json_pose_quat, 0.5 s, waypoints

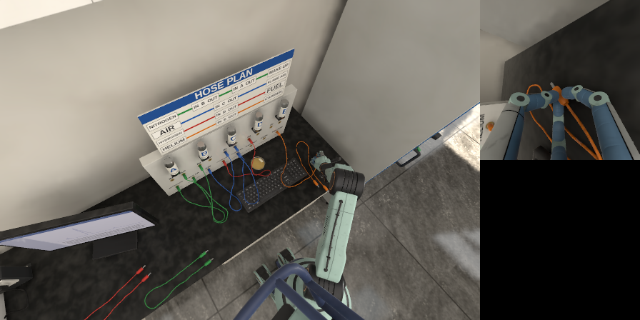R 446 -521 29, 60 -47 -65, -51 40 -76, 9, tips 0 -10 142, 13 4 144, -13 4 145. Base. Camera 168 243 1216, 39 -26 -89, -53 -85 1
{"arm": {"position": [0.446, -0.521, 0.029], "rotation": [0.182, -0.398, 0.817, -0.375], "gripper": 0.009, "thumb": [0.000, -0.010, 0.142], "index": [0.013, 0.004, 0.144], "middle": [-0.013, 0.004, 0.145]}, "base": [0.000, 0.000, 0.000]}

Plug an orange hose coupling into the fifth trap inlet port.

{"arm": {"position": [0.446, -0.521, 0.051], "rotation": [0.182, -0.398, 0.817, -0.374], "gripper": 0.000, "thumb": [0.000, -0.010, 0.143], "index": [0.002, 0.002, 0.139], "middle": [-0.002, 0.002, 0.139]}}
